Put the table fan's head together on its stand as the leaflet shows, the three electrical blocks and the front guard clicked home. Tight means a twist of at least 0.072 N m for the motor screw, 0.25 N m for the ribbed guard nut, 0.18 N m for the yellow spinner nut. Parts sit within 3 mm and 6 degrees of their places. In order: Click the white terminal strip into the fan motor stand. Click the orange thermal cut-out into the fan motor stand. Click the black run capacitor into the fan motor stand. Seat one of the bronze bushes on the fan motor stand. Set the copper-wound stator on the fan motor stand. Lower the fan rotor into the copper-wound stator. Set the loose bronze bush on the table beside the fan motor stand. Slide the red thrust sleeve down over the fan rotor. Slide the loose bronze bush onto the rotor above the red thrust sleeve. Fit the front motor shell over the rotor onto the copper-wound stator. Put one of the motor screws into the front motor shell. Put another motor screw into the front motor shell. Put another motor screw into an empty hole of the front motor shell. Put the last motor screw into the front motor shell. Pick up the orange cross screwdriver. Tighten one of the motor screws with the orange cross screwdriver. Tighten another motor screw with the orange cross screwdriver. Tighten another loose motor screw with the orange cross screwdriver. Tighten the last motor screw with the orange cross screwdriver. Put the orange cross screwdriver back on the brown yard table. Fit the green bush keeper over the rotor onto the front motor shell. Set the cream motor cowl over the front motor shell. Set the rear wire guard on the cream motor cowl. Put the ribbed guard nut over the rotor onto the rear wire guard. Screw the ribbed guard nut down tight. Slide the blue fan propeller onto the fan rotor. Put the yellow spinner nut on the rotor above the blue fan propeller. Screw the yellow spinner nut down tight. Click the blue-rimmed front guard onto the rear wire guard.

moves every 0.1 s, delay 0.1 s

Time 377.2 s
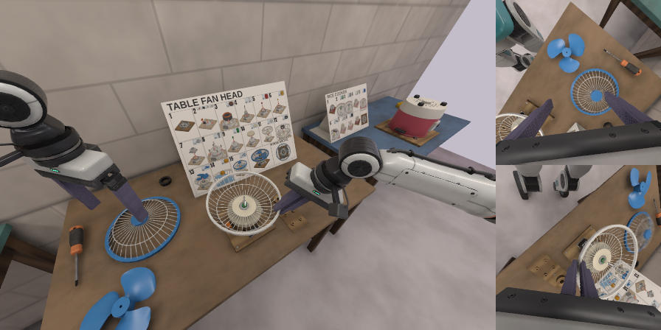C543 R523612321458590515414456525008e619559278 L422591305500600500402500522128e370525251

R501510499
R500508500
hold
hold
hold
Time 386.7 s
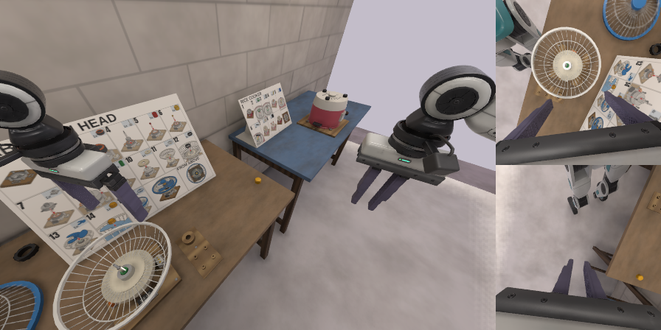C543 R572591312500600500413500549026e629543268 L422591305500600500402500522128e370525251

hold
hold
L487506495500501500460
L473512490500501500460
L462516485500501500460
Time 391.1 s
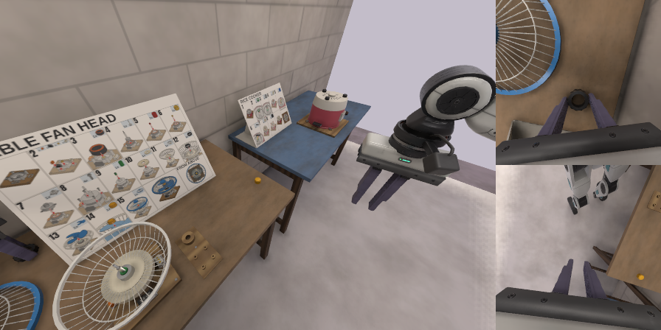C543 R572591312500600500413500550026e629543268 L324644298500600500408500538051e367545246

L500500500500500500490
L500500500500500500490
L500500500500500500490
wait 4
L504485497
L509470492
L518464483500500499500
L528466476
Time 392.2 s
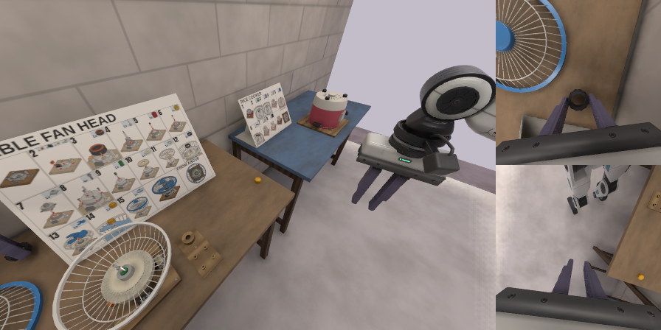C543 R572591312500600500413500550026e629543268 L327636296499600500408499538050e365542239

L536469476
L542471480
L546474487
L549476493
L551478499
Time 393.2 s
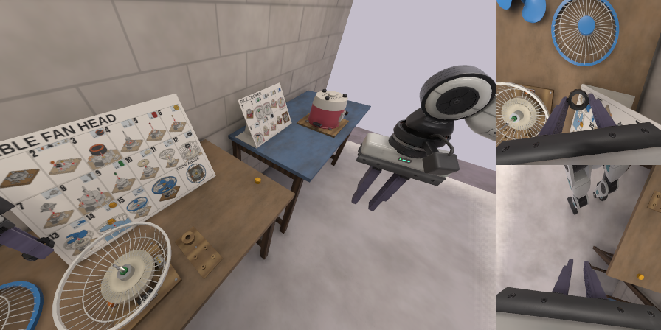C543 R572591312500600500413500550026e629543268 L375609290499600500408499538050e364542215

L515495504
hold
hold
hold
L500500500 B500500502
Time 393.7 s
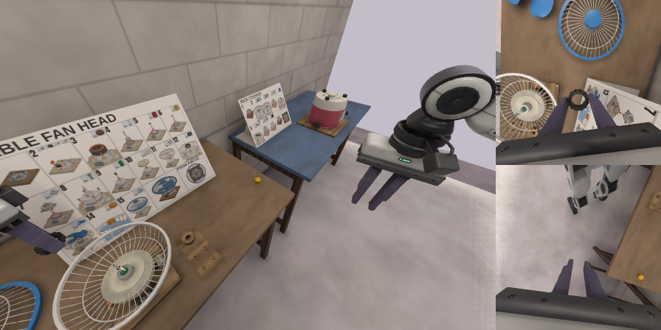C543 R572591312500600500413500550026e629543268 L380607292500600500408500538050e364541218

B500500510
B500500521
R499500500 B500500533
L499500499 B500500543
B500500552
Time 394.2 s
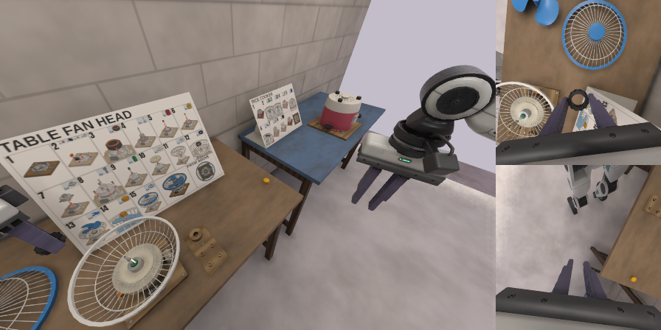C543 R572591312500600500413500550026e630543265 L380607292500600500408500538050e364541221

B500500560
R499500501 B500500567
L499500499 B500500573
B500500576
B500500578
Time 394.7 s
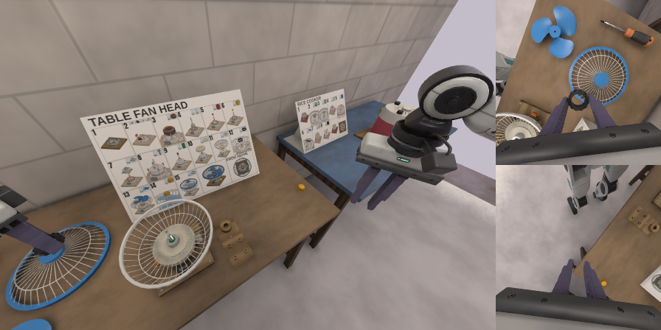C543 R572591313500600500413500550026e629543268 L380607291500600500408500538050e364541217

B500500578
B500500577
B500500573
B500500569
B500500563
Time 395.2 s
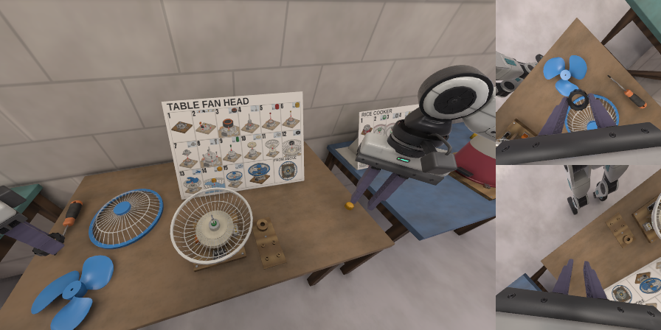C543 R572591313500600500413500550026e630543265 L380607291501600500408500538050e364541221

B500500555
L501500501 B500500546
R501500499 B500500537
B500500526
B500500515
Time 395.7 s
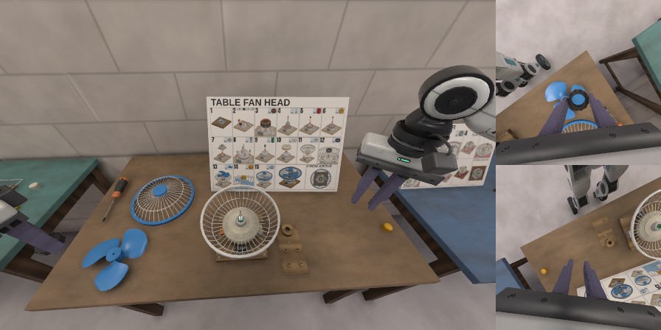C543 R572591312500600500413500550026e630543267 L380607291501600500408500538050e364541219

R501500500 L501500501
hold
hold
hold
hold
L507488501500498500500
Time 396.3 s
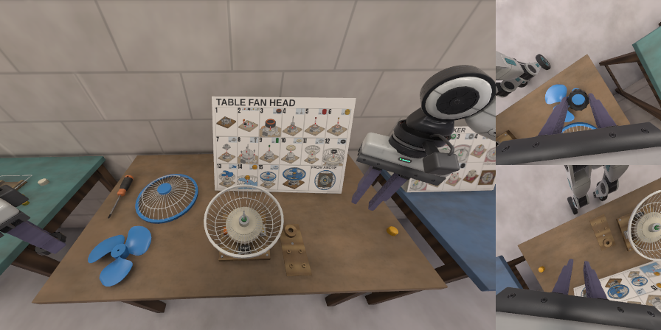C543 R572591312500600500413500550026e629543268 L380607292500600500408500538050e364541218

L516478503500496500500
L531481506500494500500
L544489509500492500500
L551495510499492500500
L552499511500492499500
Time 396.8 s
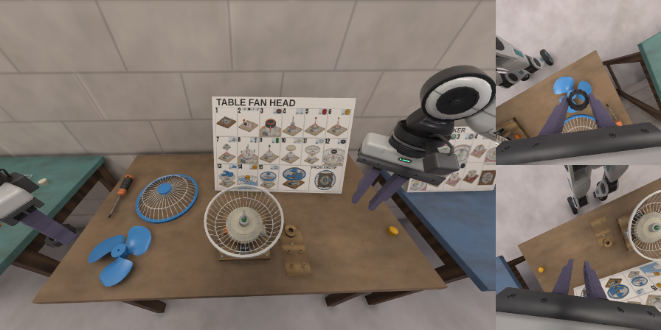C543 R572591312500600500413500550026e629543268 L393599294500600500405500530050e364539225

L553501510500491499500
L553500510500491499500e509488540
L552500511500492499500
L552500511500492499500
L553500510500491499500
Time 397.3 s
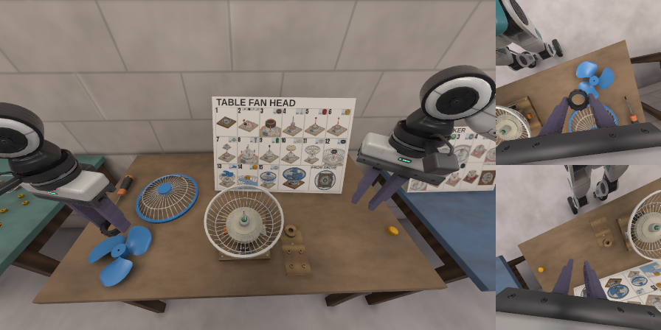C543 R572591312500600500413500550026e629543268 L421599300500600500401500515050e368533248

L552500510501491499500
L552500511501491499500e529492543
L552500511500491499500e532490541
L552500510500491499500
L552500510500492500500
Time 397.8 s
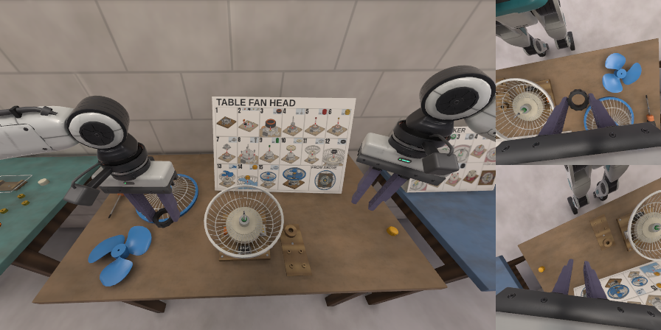C543 R572591312500600500413500550026e629543268 L450599306500600500400500498050e383529273

L553500511500492500500
L553500511501492499500
L552501510501492499500e545496525
L551502510501491499500e545496521
L549506510500491499500e545501518
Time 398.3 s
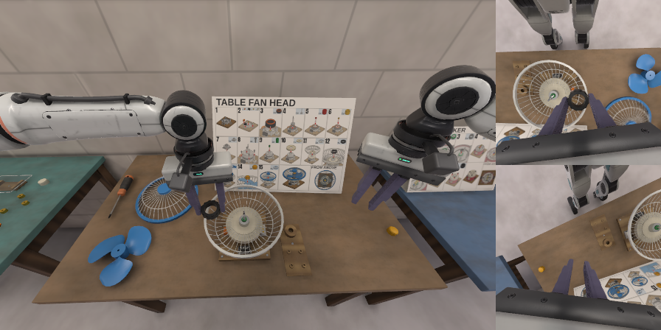C543 R572591312500600500413500550026e629543268 L479600312500600500402500482050e407526291

L544513508500493499500
L528525506501495499500
L512533503501497499500
L503533501
L500527500
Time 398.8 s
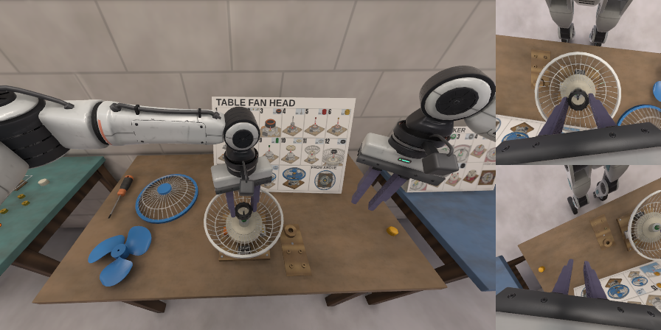C543 R572591312500600500413500550026e629543268 L497611316500600500404500470050e425534299

L500515500
hold
hold
hold
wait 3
L499504500
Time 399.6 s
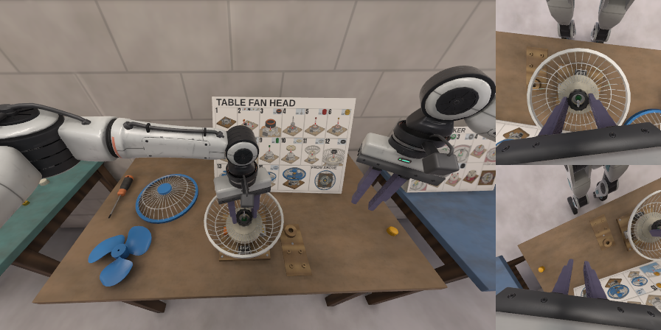C543 R572591312500600500413500550026e629543268 L497617316501600500404501471050e425536299

L499507501
L500507500
L500505500
hold
hold
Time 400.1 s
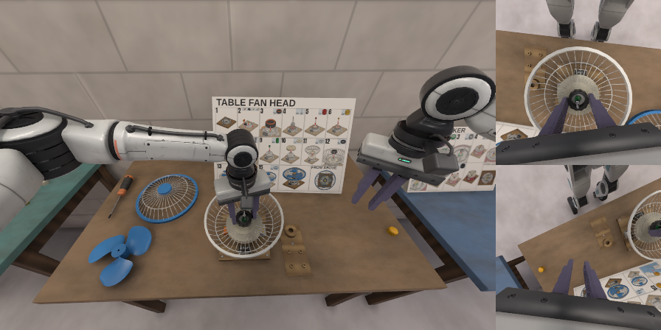C543 R572591312500600500413500550026e629543268 L497619317501600500404501471050e425537299

hold
L500503499
L501502499
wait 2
L500500500
hold
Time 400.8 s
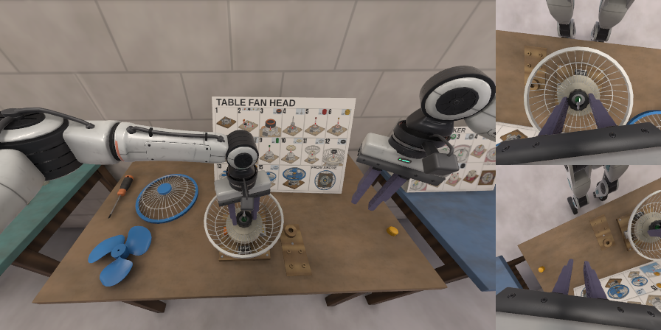C543 R572591312500600500413500550026e629543268 L497619316501600500404501470050e425537299

hold
L499500500
hold
L500500500
L500501500
hold
L500501500
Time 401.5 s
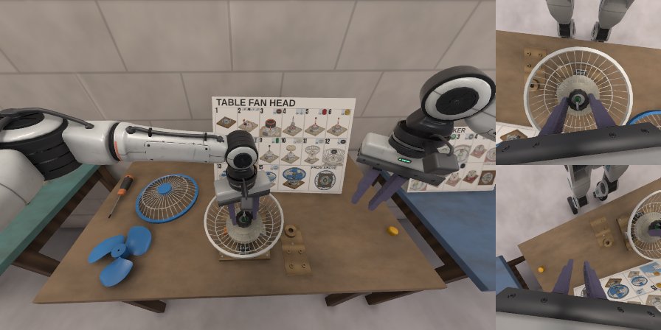C543 R572591312500600500413500550026e629543268 L497620316501600500404501471050e425537299

Le501495500
hold
hold
L500503500
L500505500
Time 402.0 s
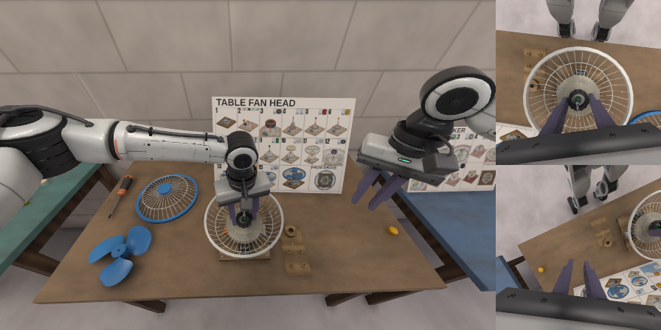C543 R572591312500600500413500550026e629543268 L497620316501600500404501471050e425536299

L500504500
L499502500500499500500
hold
hold
L500502500500521500500
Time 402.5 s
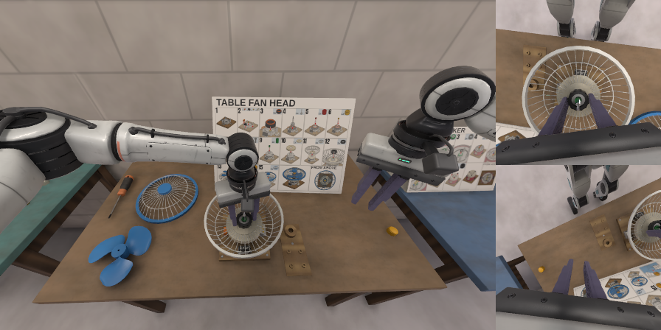C543 R572591312500600500413500550026e629543268 L497621316501600500405501470050e426537299

L500502500500543500500
L500502500500551500500
L500502500500552500500e500502500
L499502500500552500500
L499502500500552500500e500501500
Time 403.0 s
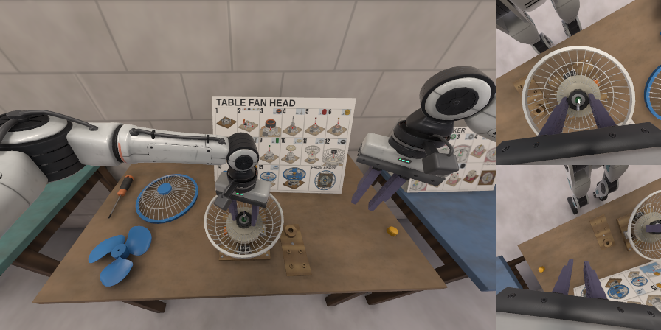C543 R572591312500600500413500550026e629543268 L497621316500600500407501538050e426538299

L499502500500551500500
L499502500500551500500
L499502500500552500500e501498500
L499502500500552500500
L499502500500552500500
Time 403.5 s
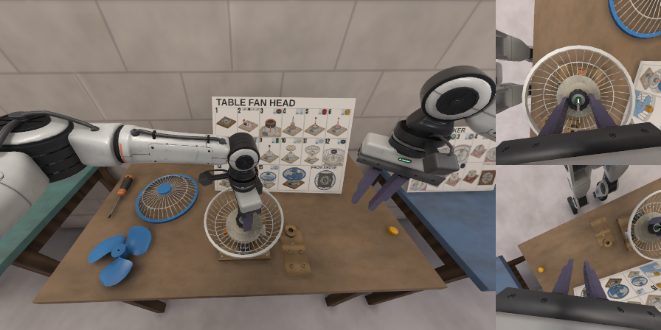C543 R572591312500600500413500550026e629543268 L498621316500600499478501598050e426538299

L499502500500551500500
L499502500500551500500e500500500
L499502500500552500500
L499502501500552500500
L499502501500551500500
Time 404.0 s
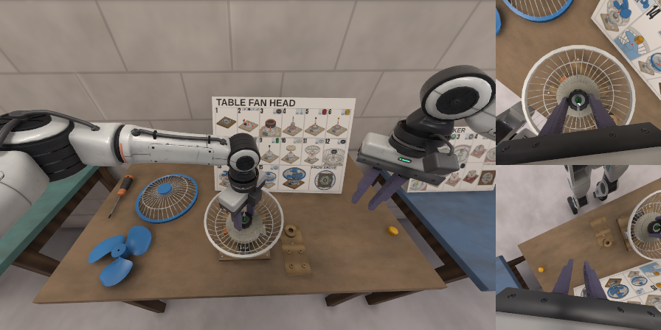C543 R572591312500600500413500550026e629543268 L497621316500600500568501574050e426538299

L499502501500551500500e500500500
L499502501500551500500
L499502501500552500500
Re500499500 L499502501500552500500e499500500
L499502501500551500500
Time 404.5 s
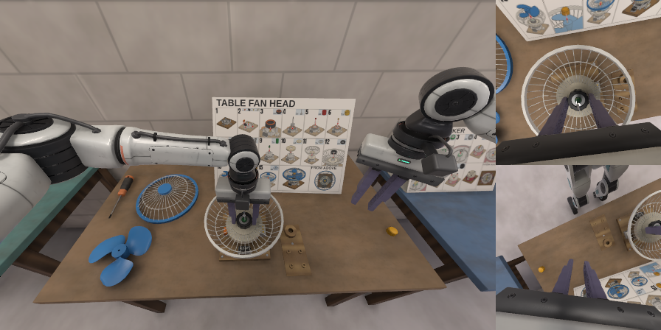C543 R572591312500600500413500550026e629543268 L497622316499600500599501487050e426539299

L499502501500551500500
L500502501500551500500
L500502501500548500511e499499499
L500502501500530500500
L500501501500511500500
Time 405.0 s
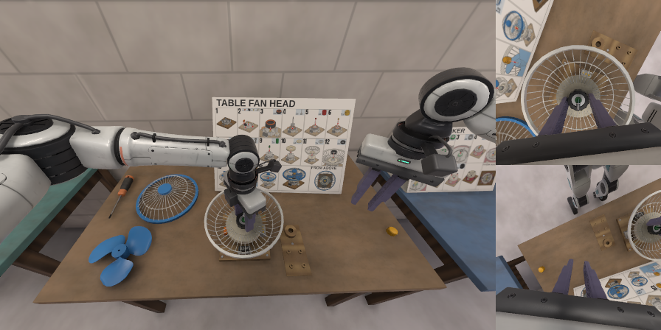C543 R572591312500600500413500550026e629543268 L497622316500600500547500412050e426539299

L500501500
L500500500500496500500
L500500500500477500500
L500499500500456500500
Re500499500 L500500500500447500500e500498500
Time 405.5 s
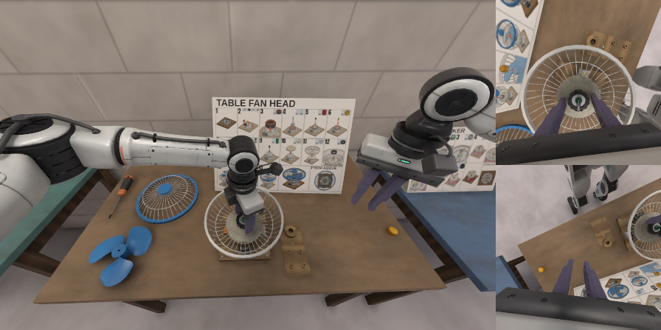C543 R572591312500600500413500550026e629543267 L497622316500600500551500414061e426539299

L500500500500446500500
L500500500500445500500
Re500501500 L500500500500445500500e501499500
L500500500500446500500
L501499500500446500500
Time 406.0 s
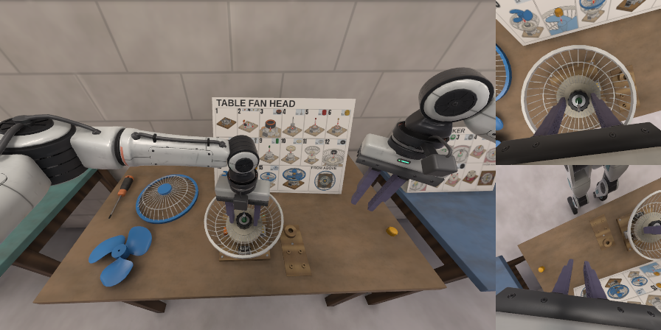C543 R572591312500600500413500550026e629543267 L497622316500600500600500499061e426539299

L501500500500445500500e501500500
L500500500500445500500
L500500500500445500500e501498500
L500500500500445500500
L500500500500446500500
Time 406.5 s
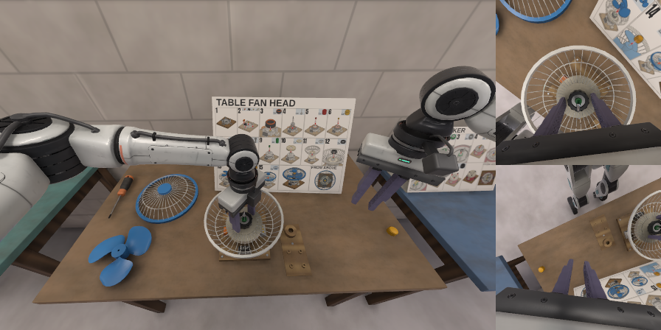C543 R572591312500600500413500550026e629543267 L497622316500600500553500585061e426538299

L500500500500446500500e500499500
L500500500500446500500
L500500500500445500500
L500500500499445500500e501497500
L500500500499446500500
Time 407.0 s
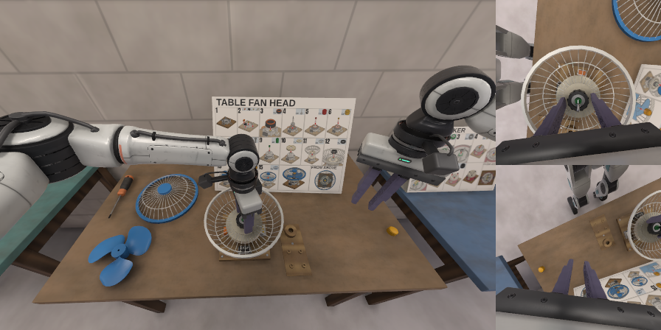C543 R572591312500600500413500550026e629543268 L497622316500600500454500589061e426539299

L500500501500446500500
L499500500500445500500
L499500500500445500500e500499500
L500500500500445500500
L500500500500446500500
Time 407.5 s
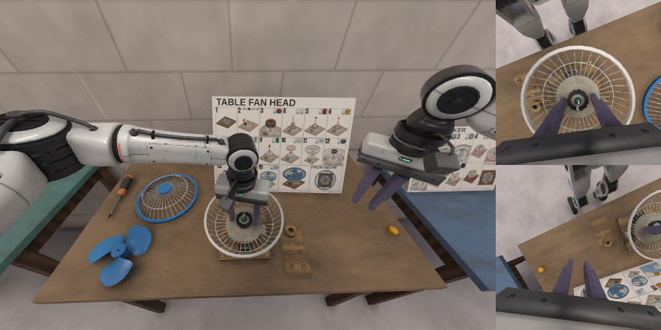C543 R572590312500600500413500550026e629542268 L497621316500600500400500497061e426538299

L500500500500446500500e500499500
L500500500500445500500
L500500500500445500500e501496500
L500500499500446500500
L500499500500449500500
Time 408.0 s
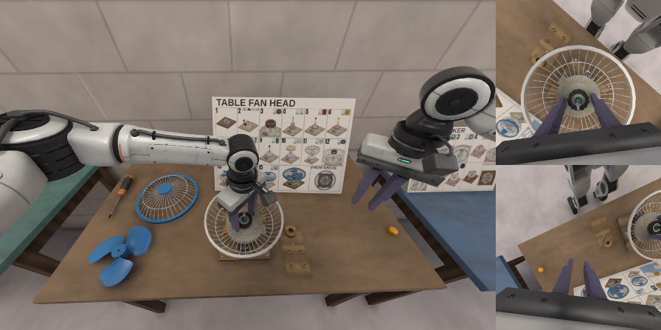C543 R572591312500600500413500550026e629543267 L497622316500600500443500418061e426537299

L500500500500468500500
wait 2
L500500500500500500460
L500500500500500500460
L500500500500500500460
hold
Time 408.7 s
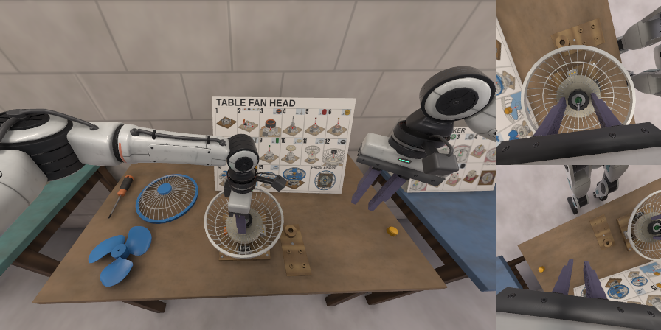C543 R572591312500600500413500550026e629543267 L497622316500600500488500401061e426537299

hold
L500500500501500500460
L500500500501500500490
L500500500500500500490
L500500500500500500490
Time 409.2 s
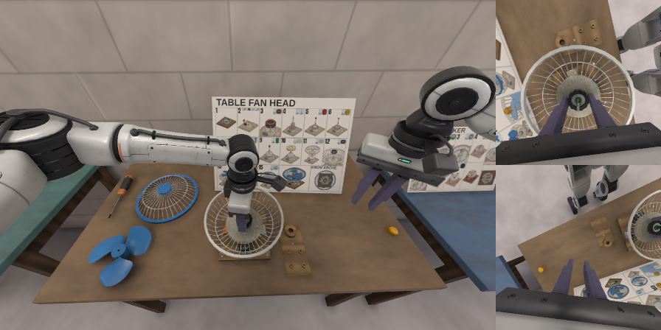C543 R572591312500600500413500550026e629543267 L497622316500600500488500401051e426537299

hold
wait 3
L500500500500523500500
L500500500500546500500e500500500
L500500500500554500500
L500500500500554500500e500500500
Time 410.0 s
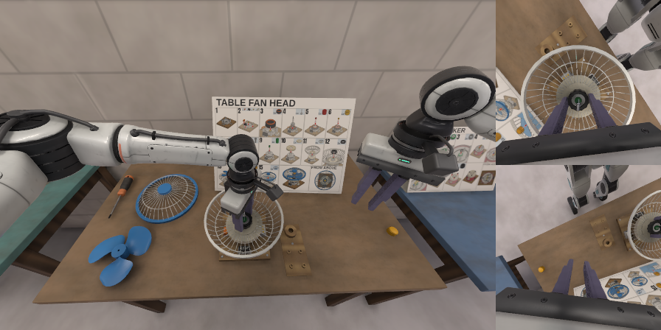C543 R572591312500600500413500550026e629543267 L497622316500600500439500421051e426538299

L500500500500555499500
L500500500500555500500e500500500
L500500500500555500500
L500500500500555500500
Re500500499 L500500500500555500500e500499500
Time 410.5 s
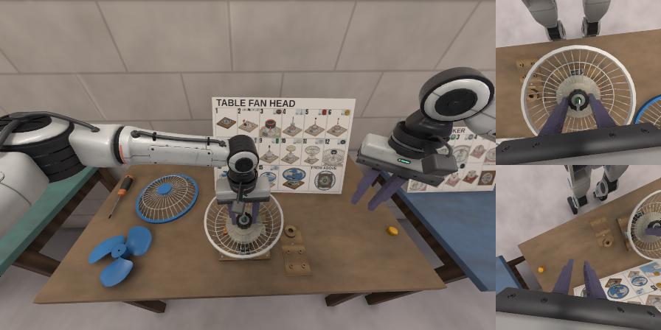C543 R572591312500600500413500550026e629543267 L497622316500600500400500502051e426538299

L499500500500555500500
L499500500500554500500
L499500500500554500500e500501500
L499500500500555500500
L499500500500555500500
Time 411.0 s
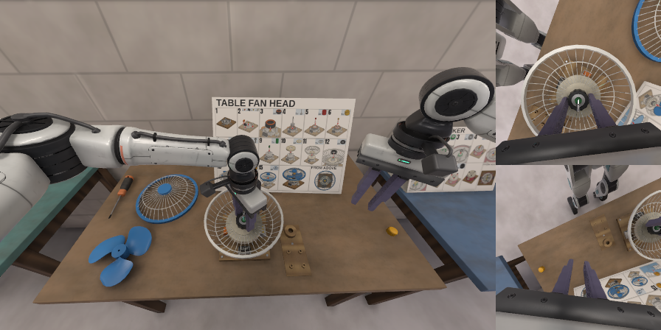C543 R572591312500600500413500550026e629543267 L497622316500600500450500587051e426539299

L499500500500555500500e501499500
L499500500500555500500
L499500500500554500500
L498500500500554501500
Re500501500 L499500501500555501500e501498500
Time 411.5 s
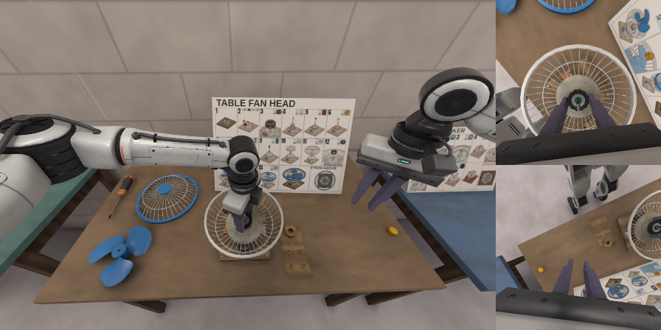C543 R572591312500600500413500550026e629543267 L498623316500600500557500582051e426540299

L499500501500555500500
L499500501500555500500
Re500501500 L499500501500555501500e501498500
L499500501501555500500
L499500501500555500500
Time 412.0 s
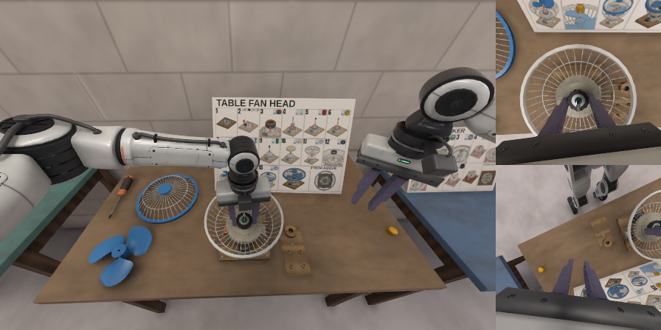C543 R572591312500600500413500550026e629543267 L497623316500600500600500503051e426539299

L499500501500554501500
Re500499500 L499500501501554500500e500498500
L500500501501555500500
L500500501500551500511
L500500501500532500500
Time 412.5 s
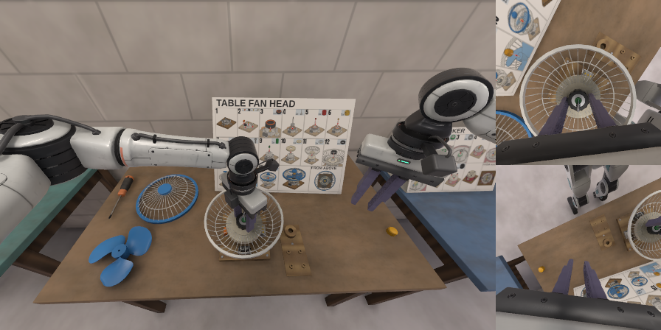C543 R572591312500600500413500550026e629543267 L497623316500600500548500412051e426540299

L500500501501512500500
hold
hold
hold
L500500499500496500500
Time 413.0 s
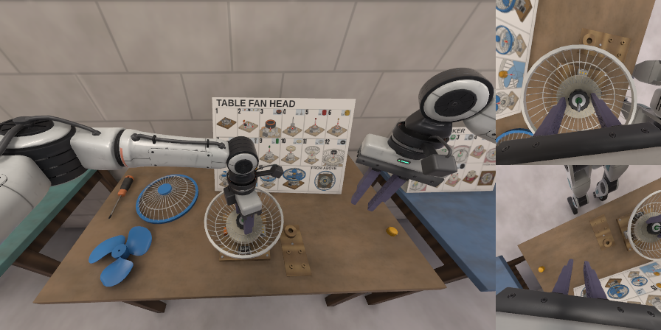C543 R572591312500600500413500550026e629543267 L497623316500600501538501407062e425540299

Re500501500 L500500499500477500500e501497500
L500500500500457500500
L501500500500447500500
Re500500500 L501500500500445500500e501499500
L500500500500445500500
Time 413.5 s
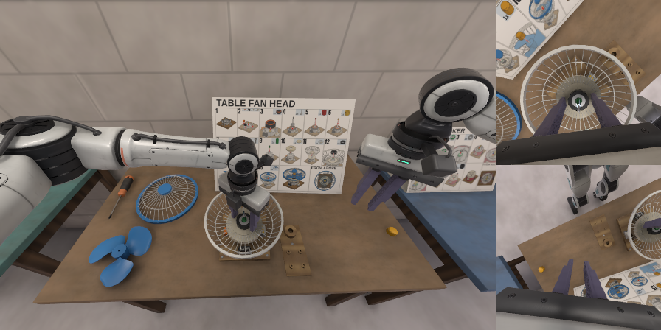C543 R572592312500600500414500550026e629543267 L497623316500600500591500458062e426540299

L500500500500446500500
Re500500501 L500500500500446500500e500499500
L500500500500445500500
L500500500500445500500
L500499500500445500500e500497500
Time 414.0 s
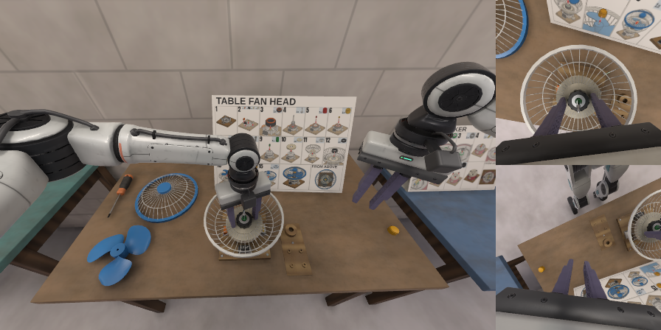C543 R572590312500600500413500550026e629541268 L497621316500600500583500556062e426538299

L500500500500446500500
L500500501500446500500
L500501500500445500500e500500500
Re499503501 L500500500500445500500
L500500500500446500500
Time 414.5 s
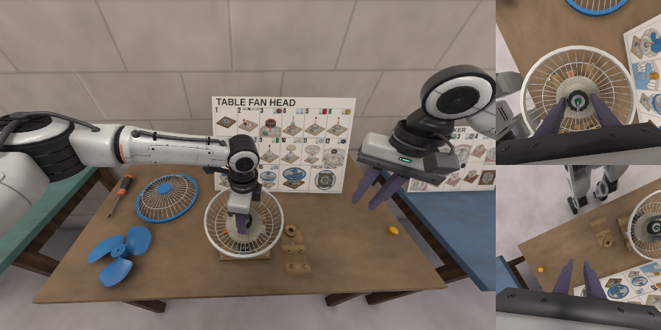C543 R572590312500600500413500550026e629542267 L497622316500600500495500600062e426538299

L500500500500446500500
L500500500500445500500e500499500
L500500500500445500500
L500500500500446499500e500499500
L500500500500446499500
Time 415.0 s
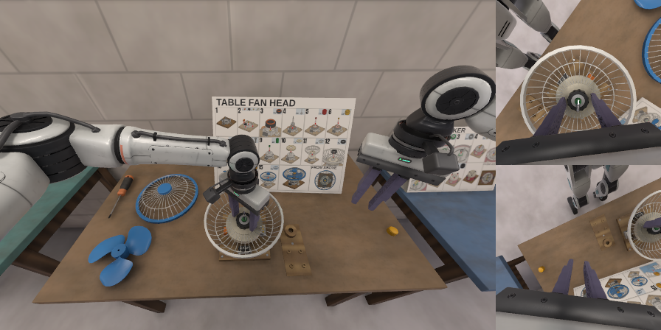C543 R572591312500600500413500550026e629543268 L497622316500600500412500547062e426538299

L499500500500445500500e500499500
L500500500500445500500
L500500500500445500500e501497500
L500500500500446500500
L500500500500446500500
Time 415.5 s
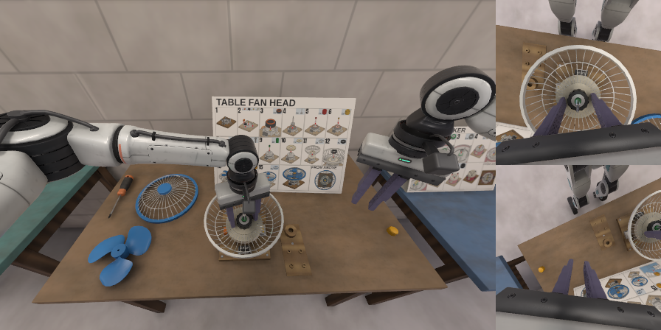C543 R572591312500600500413500550026e629542267 L497622316500600500409500458062e426538299

L500500500500445499500
L500500500500445499500e500499500
L500500499500449500500
L500500500500468500500
hold
